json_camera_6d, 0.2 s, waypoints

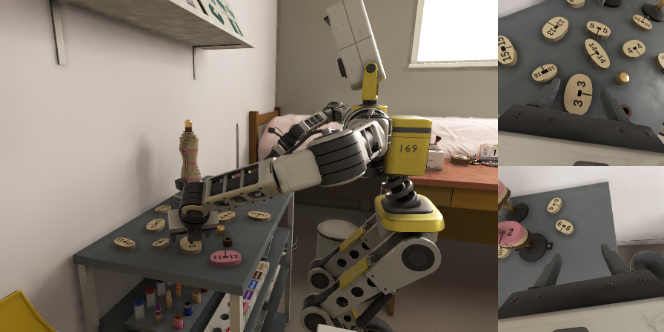R 60 -5 1342, -70 67 24, 11 -22 97, 74. L -153 180 796, -22 53 82, 95 -7 30, 76. Base. Camera 391, 0 -97 -23
{"right": {"position": [0.060, -0.005, 1.342], "rotation": [-0.701, -0.709, -0.080, 0.114, -0.222, 0.968], "gripper": 0.074}, "left": {"position": [-0.153, 0.180, 0.796], "rotation": [-0.216, -0.843, 0.493, 0.952, -0.070, 0.298], "gripper": 0.076}, "base": [0.000, 0.000, 0.000]}

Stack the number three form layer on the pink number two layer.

{"right": {"position": [0.060, -0.005, 1.342], "rotation": [-0.701, -0.709, -0.080, 0.114, -0.222, 0.968], "gripper": 0.074}, "left": {"position": [-0.153, 0.195, 0.799], "rotation": [-0.216, -0.842, 0.494, 0.952, -0.068, 0.299], "gripper": 0.076}, "base": [0.000, 0.000, 0.000]}
